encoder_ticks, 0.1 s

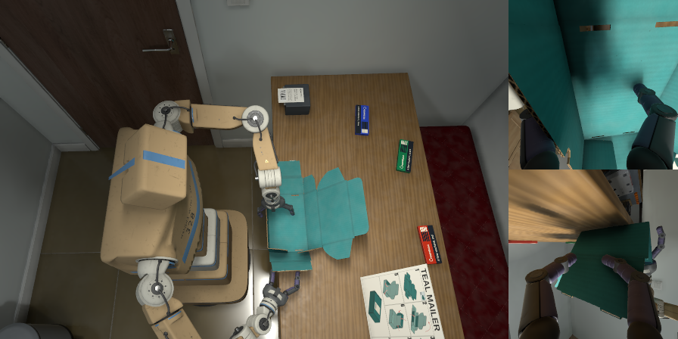R joints 69 60 -118 103 19 11 -23, 432 -184 63, 49 80 -34, -84 54 7, 39, tips 0 -34 147, 0 21 145. L joints 93 3 -115 88 -57 -3 -4, 391 47 7, 10 -14 -99, 100 1 10, 113, tips 0 70 144, 0 -59 147. Torso joints 464. Base. Camera 337 -390 1501, -2 39 -92, 100 -1 -3
2829,2729,706,3216,2262,2178,1782,39,0,-34,147,0,21,145,3104,2081,745,3053,1399,2010,2000,113,0,70,144,0,-59,147,464,0,0,2048

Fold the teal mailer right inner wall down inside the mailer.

2854,2662,737,3055,2202,2395,1910,103,0,-50,147,0,60,144,3093,2080,741,3026,1402,2043,1977,97,0,59,147,0,-58,147,463,0,0,2048
